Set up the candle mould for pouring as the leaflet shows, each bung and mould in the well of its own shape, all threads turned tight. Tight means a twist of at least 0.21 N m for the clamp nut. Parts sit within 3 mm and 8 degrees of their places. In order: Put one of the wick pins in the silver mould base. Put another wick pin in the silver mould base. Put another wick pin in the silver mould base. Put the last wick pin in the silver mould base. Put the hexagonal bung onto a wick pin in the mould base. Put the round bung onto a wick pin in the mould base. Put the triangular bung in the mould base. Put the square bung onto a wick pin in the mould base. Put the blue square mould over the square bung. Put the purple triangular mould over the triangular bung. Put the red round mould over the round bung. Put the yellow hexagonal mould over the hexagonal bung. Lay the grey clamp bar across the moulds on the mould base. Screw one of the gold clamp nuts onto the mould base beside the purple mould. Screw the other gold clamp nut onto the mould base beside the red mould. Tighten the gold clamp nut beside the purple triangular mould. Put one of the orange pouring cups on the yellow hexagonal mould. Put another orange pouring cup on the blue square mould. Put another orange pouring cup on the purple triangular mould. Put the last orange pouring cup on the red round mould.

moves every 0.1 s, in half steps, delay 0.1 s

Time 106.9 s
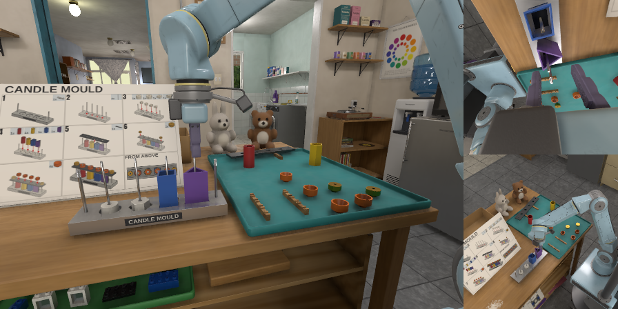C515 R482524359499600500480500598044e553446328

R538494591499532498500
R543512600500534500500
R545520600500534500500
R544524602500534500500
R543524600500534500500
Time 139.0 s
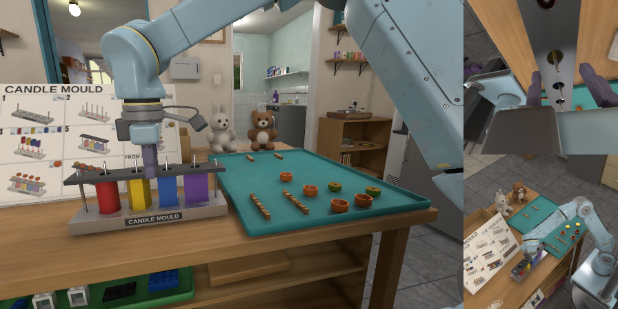C515 R461533350500600500478501597056e537455338

R516446498
R532436507500500500482
R559444514
R584466521
R602494525
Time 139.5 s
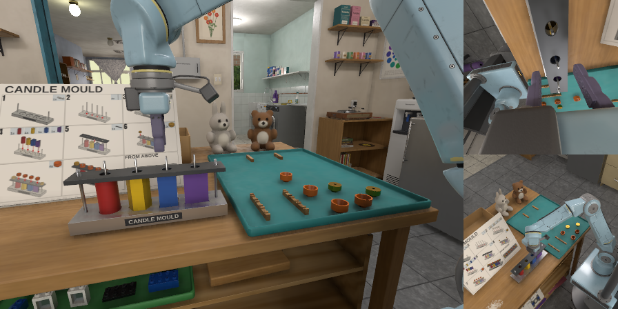C515 R468520351500600500478500597041e545449331

R605518525
R608530526
R608532526500498500500
R605534525
R609534528
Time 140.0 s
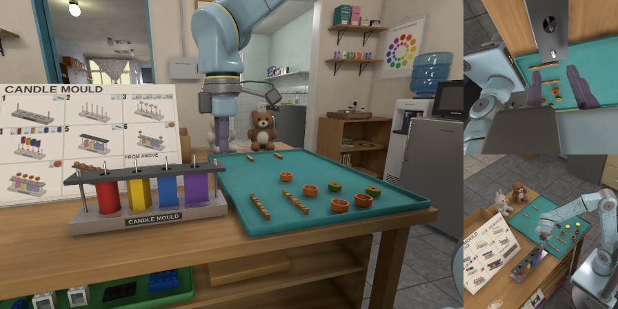C515 R497524358500600499477500597038e561442318

R608534526
R605534525
R599532525
R595530522
R592528522
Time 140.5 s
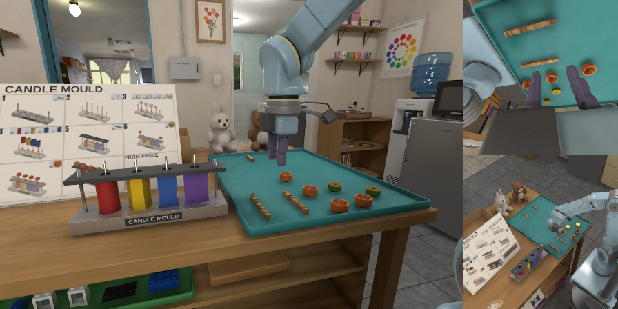C515 R526533366500600499477501597038e567440310

R588528523
R581528520
R580528519
R576526519
R566522516
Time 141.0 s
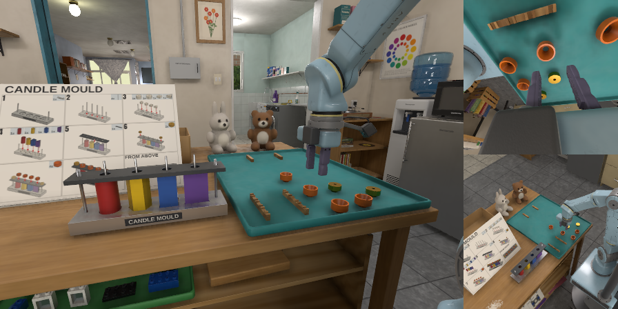C515 R549541372500600499477501597038e571440311

R551516513
R532510507
R515506504
hold
hold
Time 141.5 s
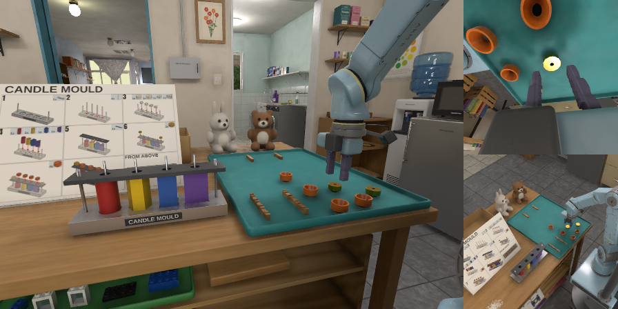C515 R561545375500600500477500597038e574441315

hold
R500500500501500502500
hold
hold
hold
R498508501
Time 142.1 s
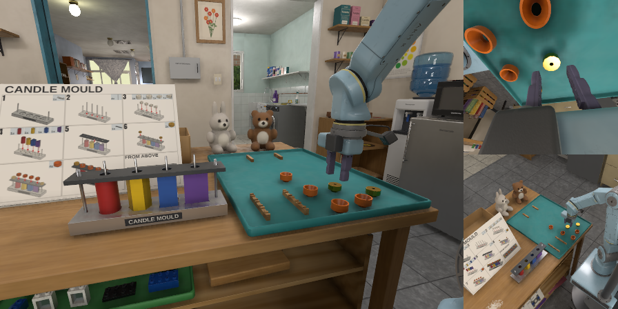C515 R561545375500600500477500597038e574441315

R497520502
R497528502e516508525
R497530502
R500524503
R500518503
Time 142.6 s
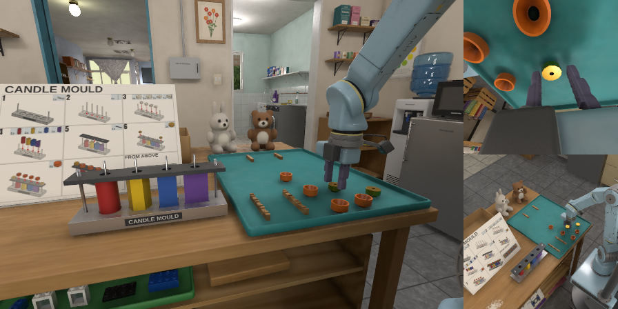C515 R561551376499600500477500597038e577442320

hold
hold
R500500500
R500500500499500498485
hold
hold
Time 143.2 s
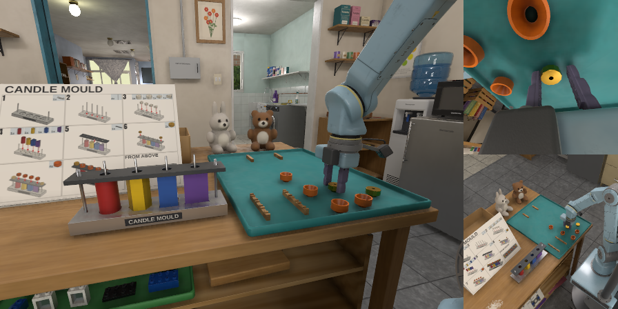C515 R561553376500600500477500597038e577443322

hold
hold
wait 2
R500500500500500500490
hold
hold
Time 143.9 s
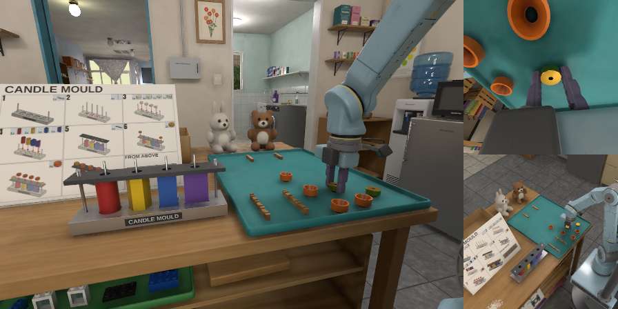C515 R561553376500600500477500597029e577443322

hold
hold
R494486499500496500500
R483470497500490500500
R455456493500478500500
R426446487500464500500
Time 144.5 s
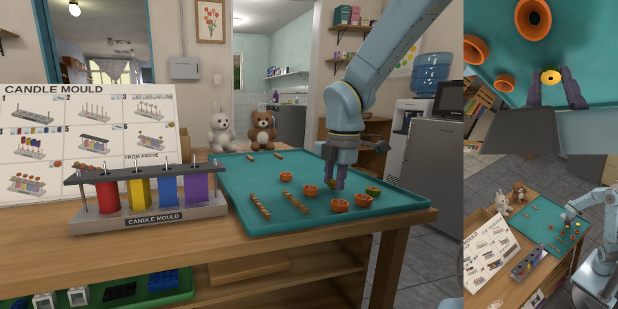C515 R559550376500600500473500596029e576442319

R407446481500456500500
R402448480501454502500
R403452481500456500500
R403452481498456501500
R403454481498456501500
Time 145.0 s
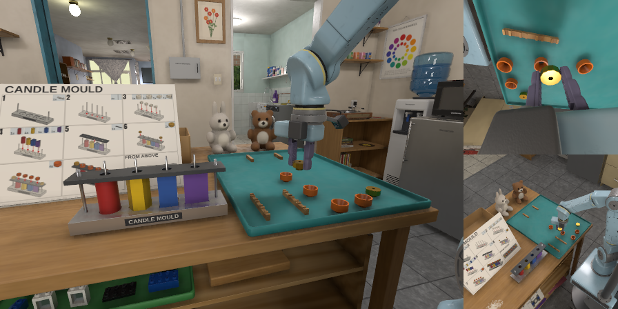C515 R535536371501600500438500579029e569440311

R403454481500456500500
R400452481500456500500
R403454481498458501500
R406464482500460500500
R412480484500466500500
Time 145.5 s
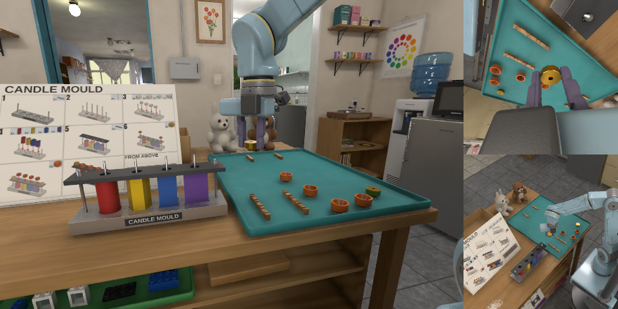C515 R508523365500600500412500547029e565441315

R435504488500476500500
R457522492500486500500
R478520496500494503500
R494506499500498503500
hold
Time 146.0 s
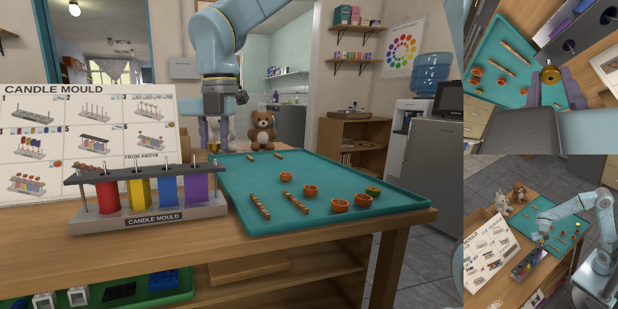C515 R493523362500600500404500529029e561444326

hold
hold
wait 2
R500502500
R500506500
R501508502
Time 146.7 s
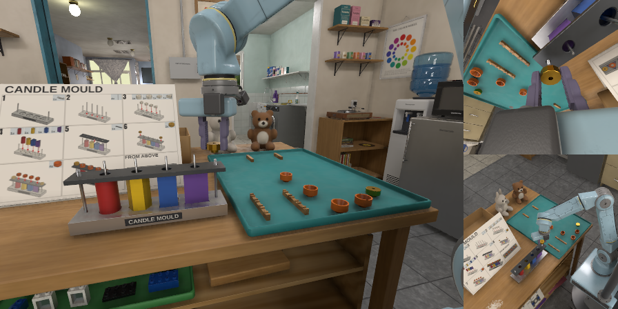C515 R493524362500600500404500528029e561444326

R501510502
R500510500
R500510500
R500510500
R500510500
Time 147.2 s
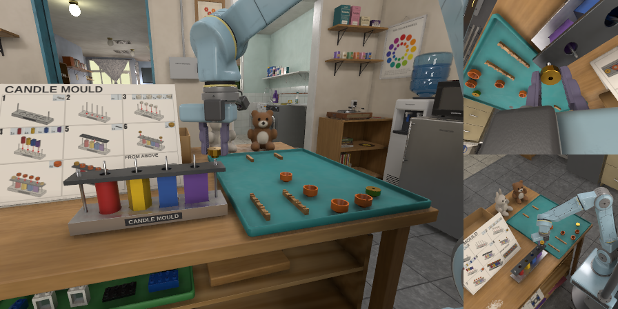C515 R493526362500600500404500528029e560445327

R500508500
R500508500
R500510500
R500510500
R500508500
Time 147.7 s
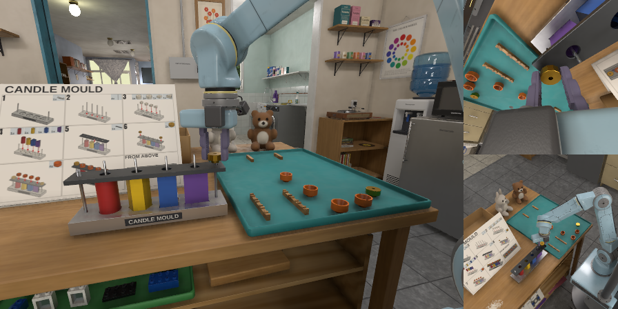C515 R493529362500600500404500528029e560445328

hold
hold
R499504498500530500505
R496502495500560500500
R494502495500580500500
R493502493500594500500
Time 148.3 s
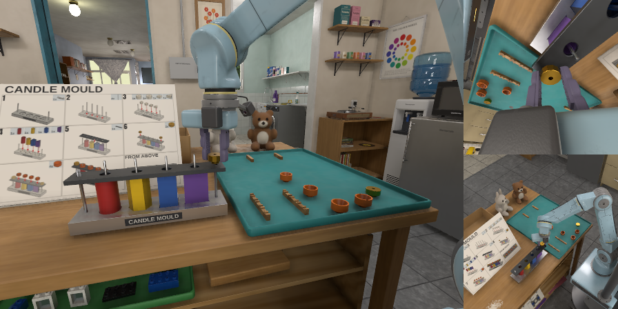C515 R493529361500600500413500548029e559445327

R489502495500602497500
R489502498499602498500
R487502499500600500500
R488502501502600499500
R488502504500602500500
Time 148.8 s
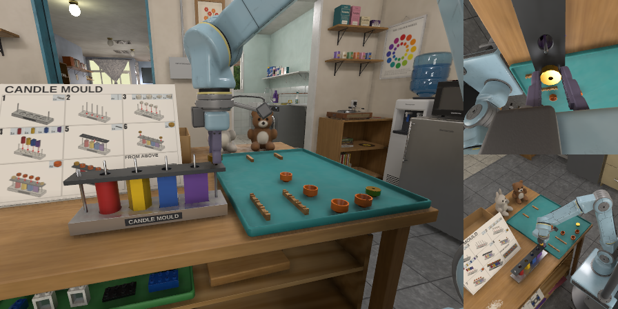C515 R490529359500600500485500599029e555444323

R487502507500604500500
R489502508500606500500
R491502511500606500500
R492502513500608500500e487504507
R493502515500608500500
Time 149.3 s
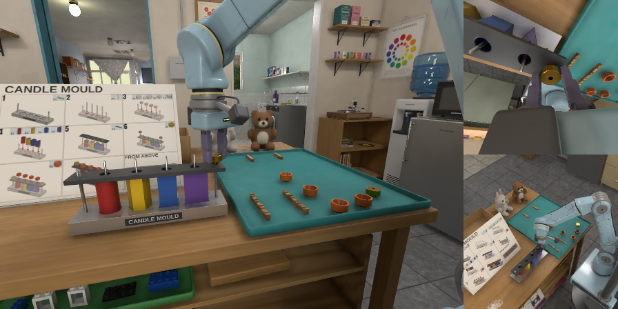C515 R487529360500600500573500569029e551445322

R496502515500606500500
R499502516499606498500
R502502516499608498500
R505500516500606500500
R507500513502606499500
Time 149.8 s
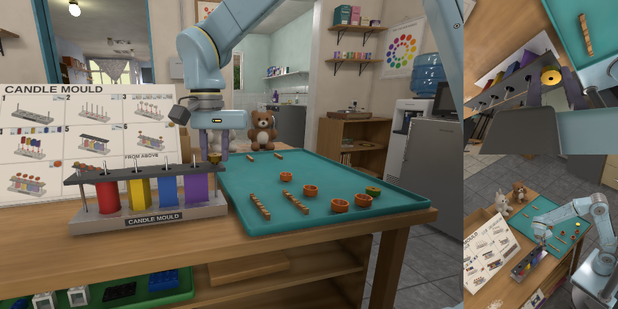C515 R486529364500600499597500476029e548445322

R508500511502608499500
R510500510500606500500
R510500507500604500500
R511500505500604500500
R512500503500606500500
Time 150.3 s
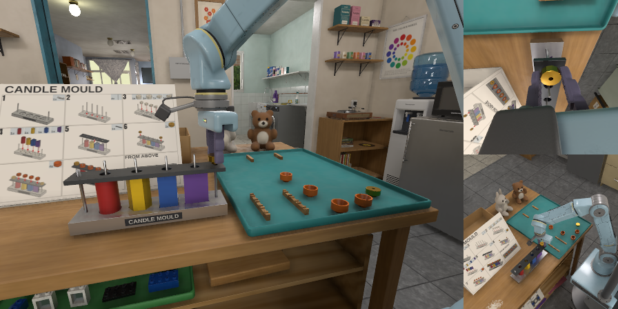C515 R489529366500600500533500405029e547445320

R511500502502596499500
R508500501502580499500
R504500502500550500500
hold
hold
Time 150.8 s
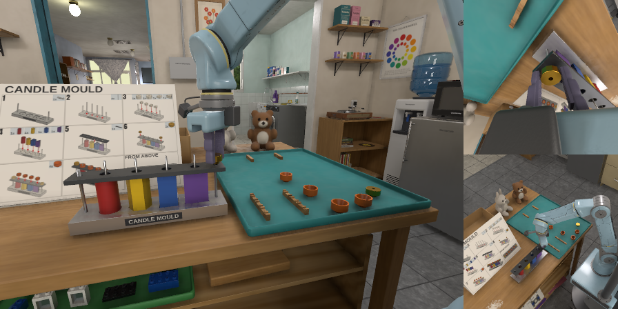C515 R491529366500600500457500410029e546444317

R496500508501472502510
R492502513501438502509
R490502510500414500500
R486500501500400500500
R483500497501396502500
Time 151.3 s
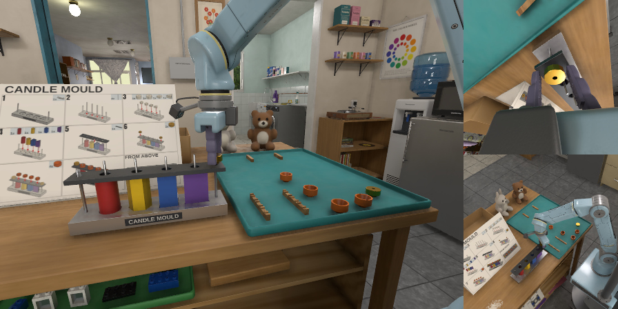C515 R490530368500600500494500400038e546445319

R484500495500394500500
R486500491500392500500e506504515
R487500489500392500500
R491500487500392500500
R493500483500394500500
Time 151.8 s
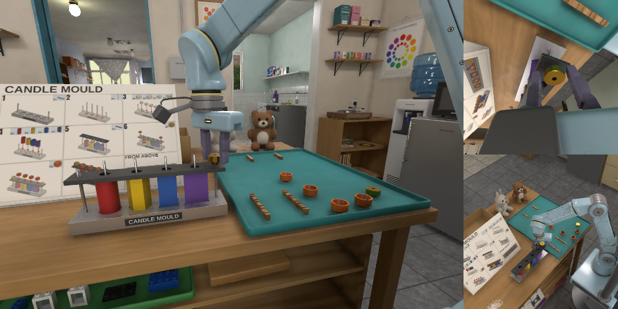C515 R486530366500600500581500442038e547446322

R497500482500392500500
R500500483500394500500
R503500483500392500500
R507500485500394500500
R509500486500396500500
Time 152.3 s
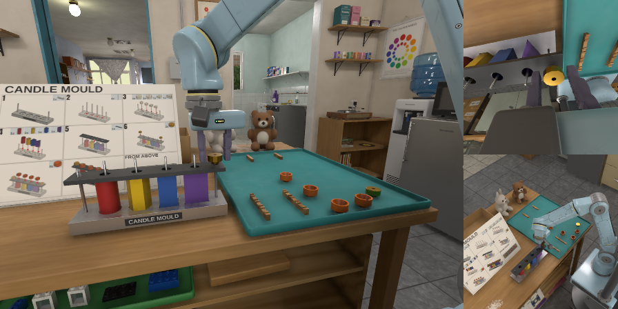C515 R485530361500600500593500537038e549445323

R512500489498398501500
R514500492498398501500
R515500494500398500500
R515500497500400500500e519498506
R516500501500400500500e521500509
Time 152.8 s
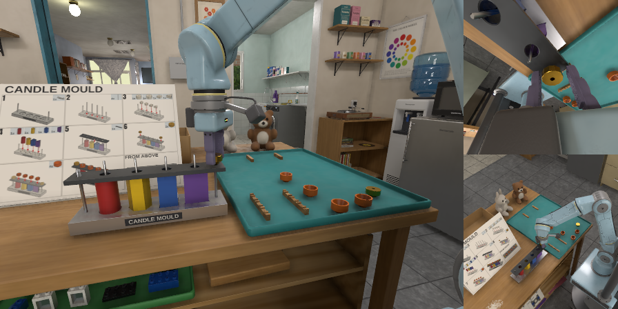C515 R489530359500600500521500598038e553444323

R515500504500400500500e519500509
R515500504500402500500
R513500508500402500500
R513500511498398501500
R509500513498396501500
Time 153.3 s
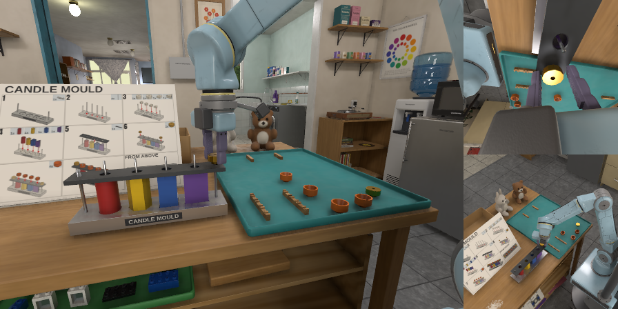C515 R492530360501600500434500575038e558444325

R506500515500398500500
R503500515500398500500
R499500513498410501500
R497500510498434501488
R495500504500488500500
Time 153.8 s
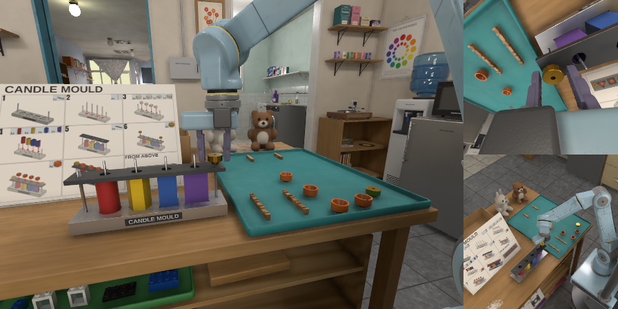C515 R494529363500600500400500492038e562446332

R495500494500544500500
R497500490502582499500
R498500487500602500500
R493500487500606500500
R492500489500602500495
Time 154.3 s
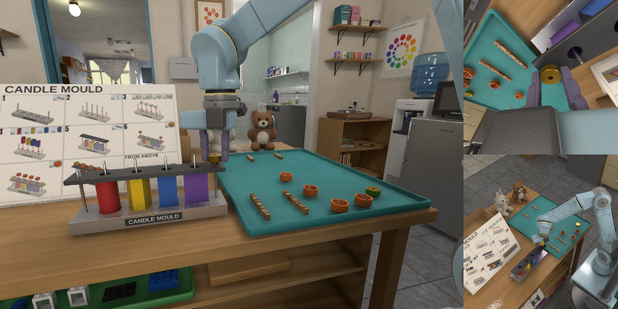C515 R493530362500600500406500533029e560445329

R489500491502602499500
R488500494502604499500
R485500496500604500500
R484500499500602500500
R484500502500604500500
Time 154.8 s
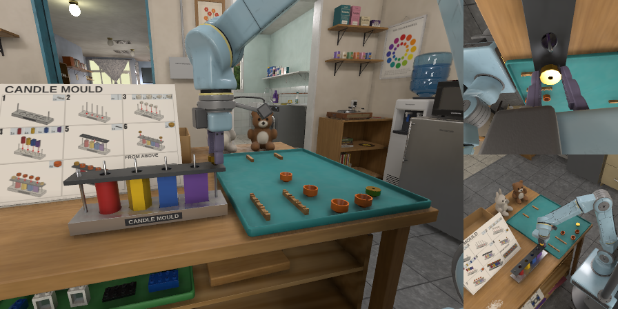C515 R491530359500600500473500596029e556444324

R484500505502602499500
R485500506502600499500
R487500509501602502500
R488500511501602502500
R491500514500604500500e489504505
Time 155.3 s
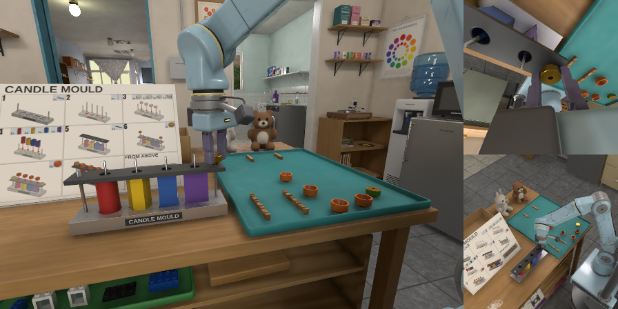C515 R487530360500600500565500576029e551445322

R492500516500606500500e489504505
R495500516502606499500e488502501
R499500516502606499500
R502500516500606500500
R506500515500608500500
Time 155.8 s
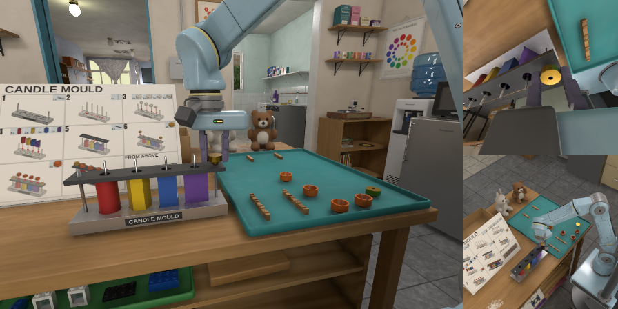C515 R486530363500600500599500488029e548445322

R508500514502606499500
R511500512502608499500
R513500511500608500500
R515500507499606498500
R515500504499608498500
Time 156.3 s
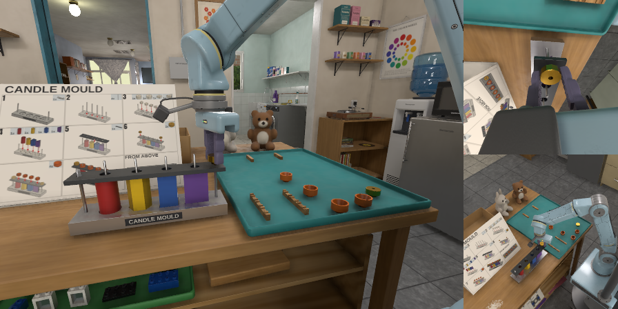C515 R488530366499600500542500409029e547445320

R516500501500602500500
R513500498500586500500
R510500497499564498500
R506500498499534498500
hold
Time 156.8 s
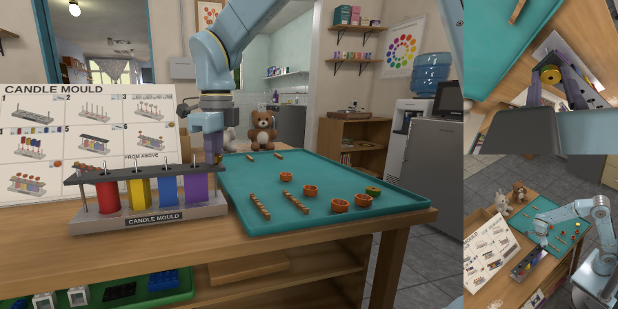C515 R491530366500600500459500409029e546444317

hold
R499500506500468500510
R497500510500436500509
R491500509500414500500
R484500502500400500500
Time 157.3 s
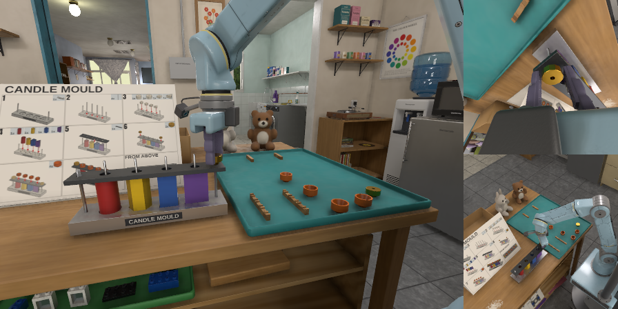C515 R491530367500600500476500403037e546444318

R483500497500394500500
R484500495500392500500
R486500491500390500500
R489500488500392500500
R489500485500392500500e509502513
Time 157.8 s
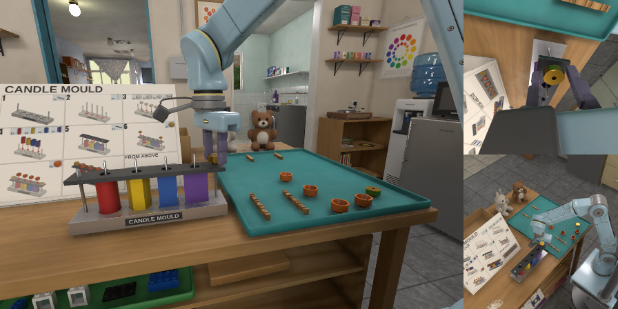C515 R486530366500600500567500426038e546445321

R493502483500394500500
R498502484500394500500
R500500483500390500500
R503498483500390500500
R507500485500396500500
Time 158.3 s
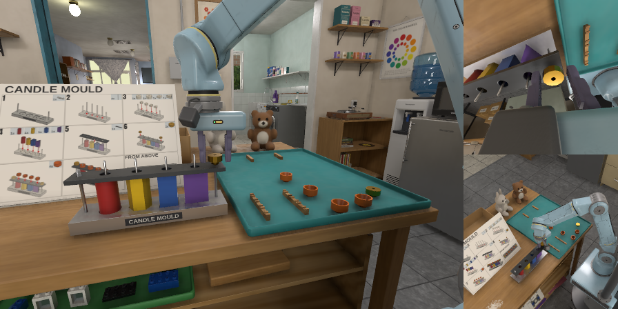C515 R485530362500600500598500519038e549445323

R509500486500396500500
R512500489500396500500
R513500491500398500500
R515500494500398500500
R516500498500400500500
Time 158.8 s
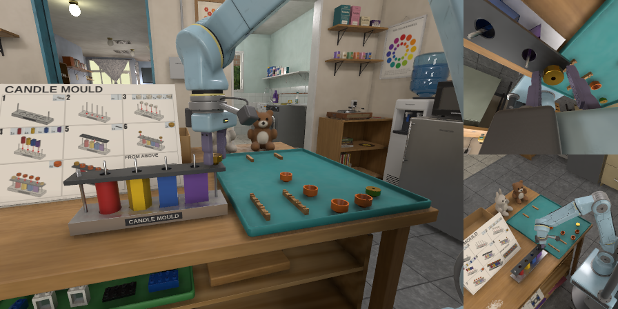C515 R488530359500600500539500592038e553445323

R516500501500400500500
R514500502498402501500
R514500505498402501500e519502513
R514500509500402500500e520504518
R513500511500400500500
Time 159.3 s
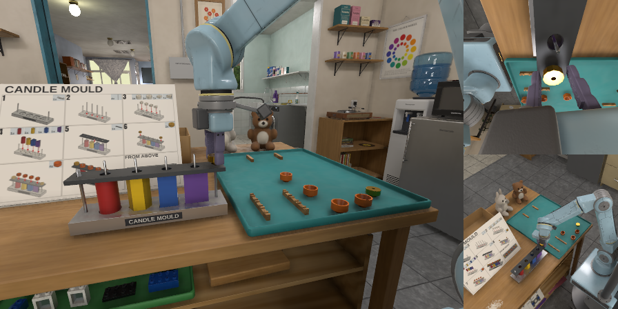C515 R492530359500600500449500586038e557444325

R509500513500398500500
R506500515498396501500
R503500515498400501500
R499500513500412500500
R497500510500432500488
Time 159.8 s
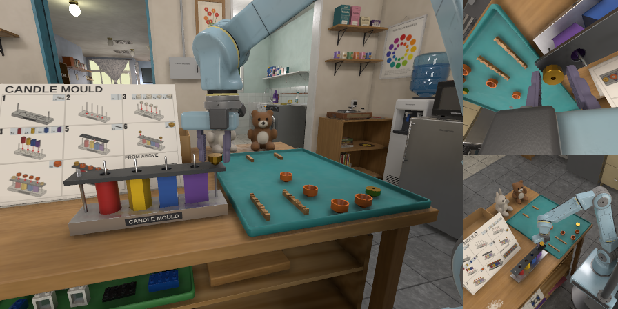C515 R494530363500600500400500508038e562446331

R495500504500488500500
R495500494500546500500
R497500490500582500500
R498500487500600500500
R493500487500604500495
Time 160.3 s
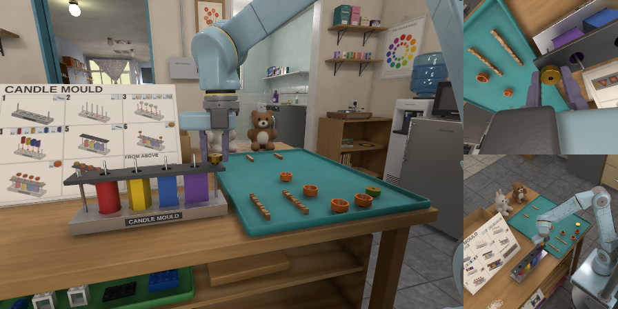C515 R493530363500600500401500513029e561446331

R492500489502606499500
R490500490502604499500
R488500494500602500500
R486500495500602500500
R486500498500602500500
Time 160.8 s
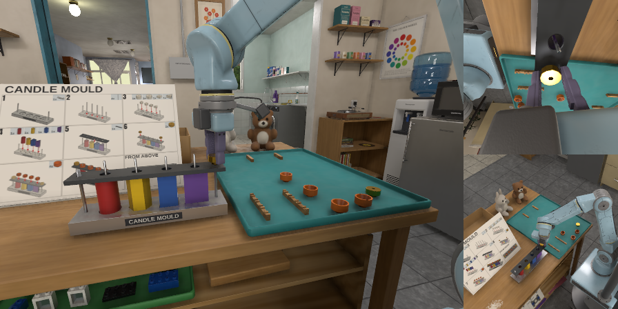C515 R491530360500600500456500590029e556444325

R486500501500602500500
R485500503500600500500
R486500505500602500500
R489500508500604500500
R490500510500604500500
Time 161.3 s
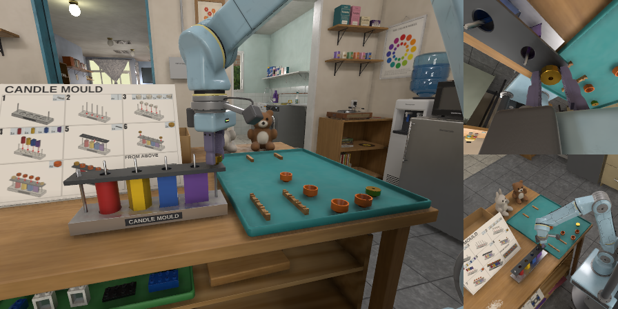C515 R488530360500600500548500588029e552445323

R491500511500602500500
R493500515500606500500
R496500515500608500500
R499500516500608500500
R503500515499604498500
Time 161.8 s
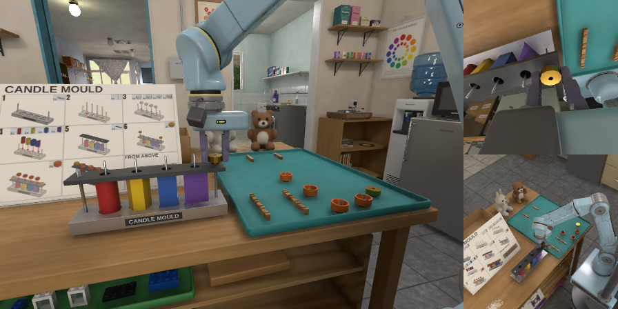C515 R486530363500600500600500506029e548445322

R505500514499606498500
R507500513502608499500e497500500
R510500510502610499500
R511500509500606500500
R514500505500608500500
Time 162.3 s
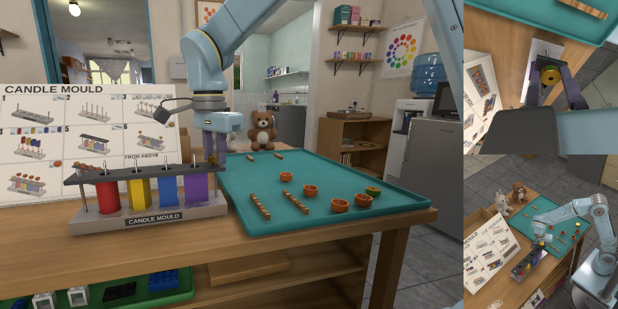C515 R487530366500600500559500420029e547445321

R514500502500610500500
R513500501499600498500
R512500499499586498500
R509500499500566500500
R504500499500534500500
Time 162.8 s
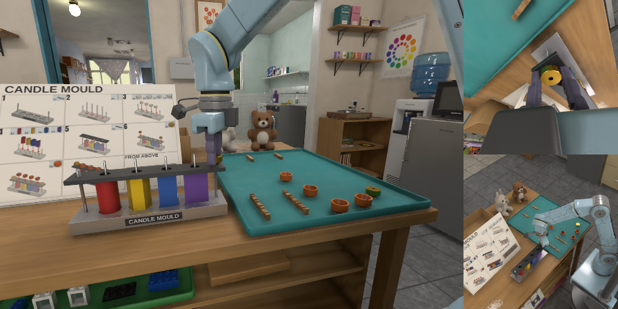C515 R491530366500600500469500405029e546444318

hold
hold
R496500505500470500510
R494500509500438500509
R490500510500414500500
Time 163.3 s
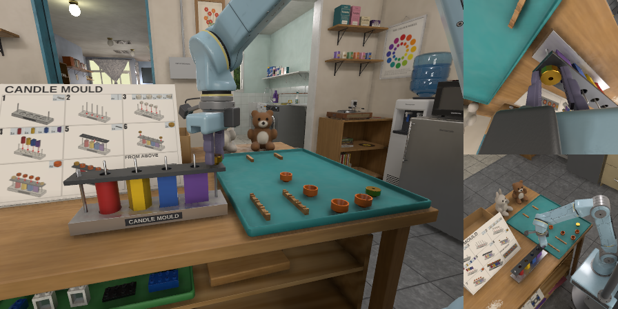C515 R491530366500600500463500407029e546444317

R485500503500400500500
R483502497500394500500
R484502495500392500500
R486500491500392500500
R488498487500394500500
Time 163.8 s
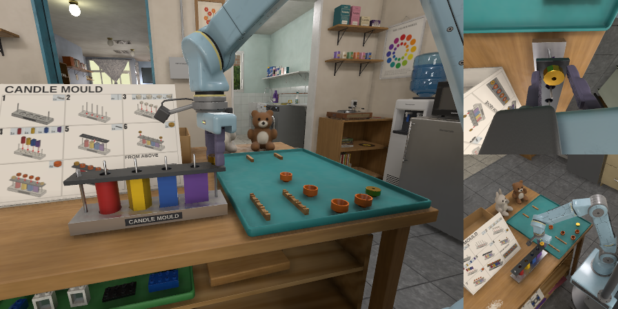C515 R487530367500600500552500414038e546446321

R492500486500394500500
R494500485500392500500
R495500484498394501500
R500500483500392500500
R504500485500392500500
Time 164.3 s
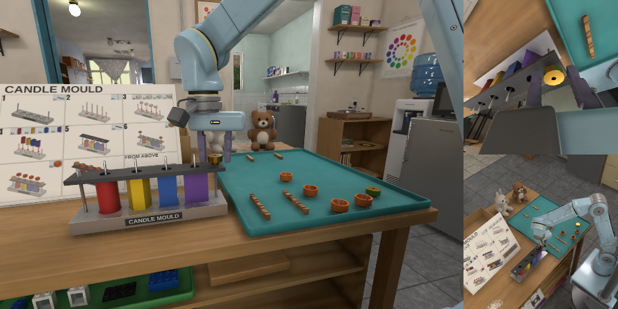C515 R485530363500600500600500498038e548446323

R507500485500394500500e519498506
R509500486500398500500
R512500489500396500500
R513500491500396500500
R515500494500398500500
